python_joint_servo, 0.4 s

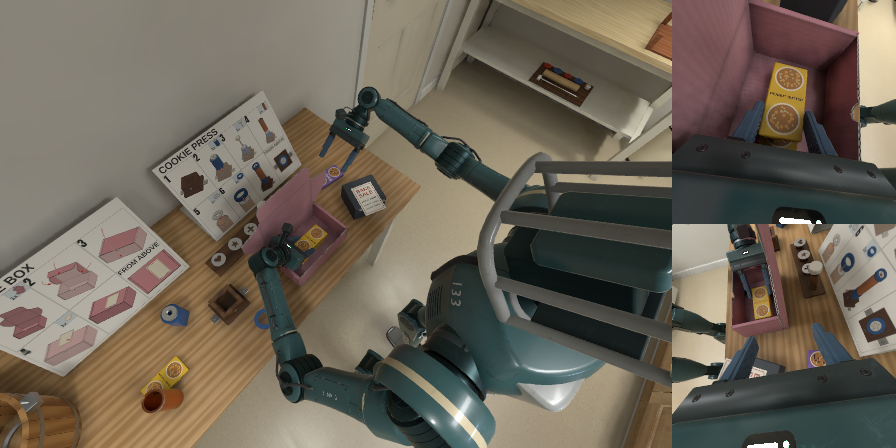R joints 60 22 -32 48 87 -94 -82, 600 -159 198, -4 74 -67, 100 6 0, 76. L joints 35 21 -38 72 77 -71 -67, 512 63 44, 3 -70 -71, -100 -6 1, 54. Torso joints 482. Base. Camera 191 314 1002, 28 -35 -89, -72 -69 5
right.servo_j([1.046, 0.382, -0.556, 0.829, 1.514, -1.638, -1.426])
right.gripper.move(0.076)
left.servo_j([0.608, 0.372, -0.671, 1.260, 1.335, -1.236, -1.172])
left.gripper.move(0.054)
torso.move(0.482)
base.move(0.000, 0.000, 0.000)

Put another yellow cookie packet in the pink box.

right.servo_j([1.047, 0.381, -0.556, 0.827, 1.514, -1.638, -1.427])
left.servo_j([0.603, 0.364, -0.673, 1.235, 1.335, -1.225, -1.192])
left.gripper.move(0.049)
